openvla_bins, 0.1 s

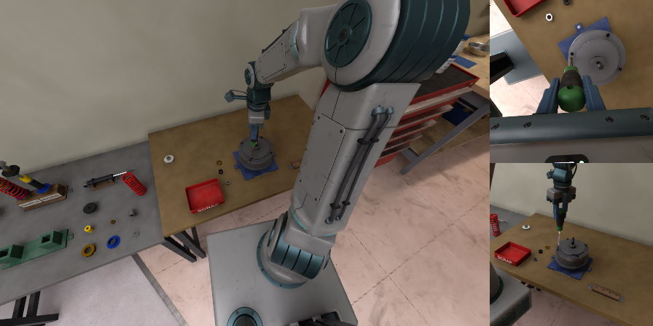R 32 -114 702, -5 56 82, 1 -82 57, 31. Base. Head -12 55. Camera 796, 0 -57 -82

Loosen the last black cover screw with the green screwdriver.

127 128 129 128 125 123 50 128 128 128 128 128
